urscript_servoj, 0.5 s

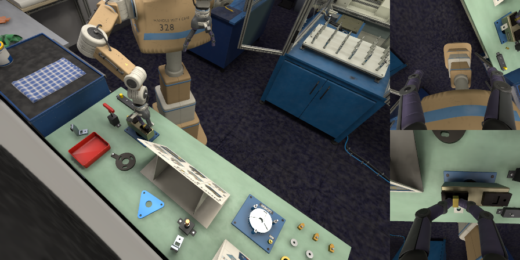R joints 97 31 -125 86 -58 8 -64, 425 -300 118, 0 0 -100, -87 -49 0, 7, tips 0 -11 146, 0 12 146. L joints 140 0 -99 102 -68 47 -72, 281 38 416, 0 0 -100, 0 -100 0, 126, tips 0 75 146, 0 -74 147. Torso joints 658. Base. Camera 1091 -347 1004, -51 26 -82, 37 93 6
servoj([1.6850, 0.5331, -2.1896, 1.4977, -1.0149, 0.1313, -1.1088]) # right
rq_move(241) # right
set_thumb([0.000, -0.011, 0.146]) # right
set_index([0.000, 0.012, 0.146]) # right
servoj([2.4459, 0.0000, -1.7325, 1.7821, -1.1803, 0.8136, -1.2653]) # left
rq_move(0) # left
set_thumb([0.000, 0.075, 0.146]) # left
set_index([0.000, -0.074, 0.147]) # left
set_torso([0.658])
set_base([0.000, 0.000, 0.0000])

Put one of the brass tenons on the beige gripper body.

servoj([1.6696, 0.5316, -2.1926, 1.4893, -1.0034, 0.1229, -1.1132]) # right
rq_move(255) # right
set_thumb([0.000, -0.010, 0.146]) # right
set_index([0.000, 0.011, 0.146]) # right
